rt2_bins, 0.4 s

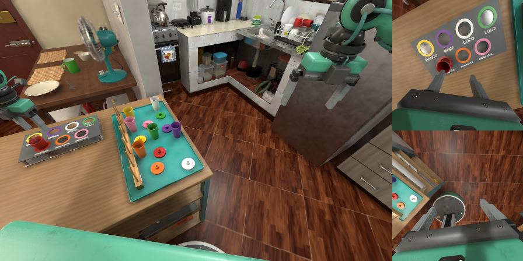R 521 -247 325, 0 0 -100, 0 -100 0, 110. L 474 687 152, 0 0 -100, 5 -100 0, 62. Base. Camera 133 12 579, 68 9 -72, 13 -99 0

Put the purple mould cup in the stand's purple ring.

0 128 128 128 128 128 128 0 150 56 139 129 128 128 112 128 128 128
